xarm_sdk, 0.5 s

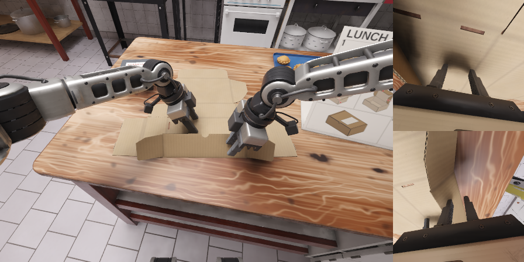R 391 -96 56, 1 28 -96, -100 1 -1, 26. L 508 8 18, 0 -43 -90, 100 -2 0, 50. Base. Head 0 52. Camera 113 0 472, 62 0 -78, 0 -100 0
right.set_servo_cartesian([391.3, -95.7, 56.1, -179.5, 16.0, -90.5])
right.set_gripper_position(200)
left.set_servo_cartesian([508.4, 7.6, 17.5, 179.7, 25.3, 88.8])
left.set_gripper_position(384)
base.move(0.0, 0.0, 0.0)
head.move(0.0, 51.6)

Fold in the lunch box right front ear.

right.set_servo_cartesian([322.0, -172.7, 59.2, -180.2, 17.7, -90.6])
right.set_gripper_position(401)
left.set_servo_cartesian([505.4, 10.4, 2.7, 180.1, 24.1, 88.6])
left.set_gripper_position(389)
head.move(0.0, 51.5)
